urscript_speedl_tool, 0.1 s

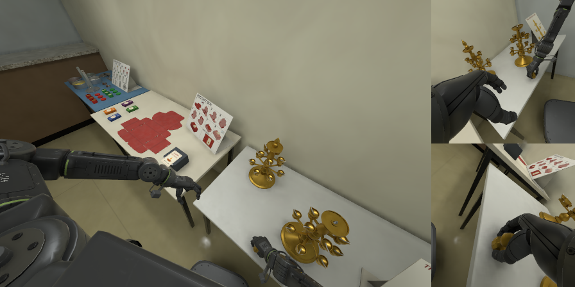R 197 849 120, 1 100 0, -37 0 93, 25, tips 13 18 105, 20 56 106, 5 55 105, -8 34 55, -18 33 50. L -102 559 239, 13 94 -32, -93 0 -37, 50, tips 13 -8 105, 20 -70 105, 5 -71 105, -8 -34 55, -18 -33 50. Base. Camera 1583, 0 72 70, 100 0 0

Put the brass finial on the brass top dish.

speedl(in_tool([0.000, 0.000, 0.000, 0.00, 0.00, 0.00]), a=5) # right
rq_move(236) # right
set_thumb([0.005, 0.045, -0.010]) # right
set_index([-0.003, -0.023, -0.006]) # right
set_middle([0.000, -0.027, -0.016]) # right
set_ring([0.000, 0.000, -0.009]) # right
set_little([0.000, 0.000, 0.000]) # right
speedl(in_tool([0.000, 0.000, 0.000, 0.00, 0.00, 0.00]), a=5) # left
rq_move(97) # left
set_thumb([0.000, 0.000, 0.000]) # left
set_index([0.000, 0.000, 0.000]) # left
set_middle([0.000, 0.000, 0.000]) # left
set_ring([0.000, 0.000, 0.000]) # left
set_little([0.000, 0.000, 0.000]) # left
set_base([0.000, 0.000, 0.00])
